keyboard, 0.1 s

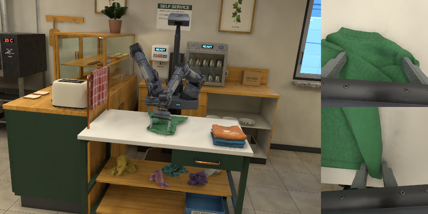R -36 658 2183, 1 100 0, -100 1 -6, 26. L 32 652 1809, -13 86 -50, -97 0 23, 110. Base. Camera 1452, 2 27 96, 100 -6 0

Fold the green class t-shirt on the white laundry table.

R> d1 w1 x5
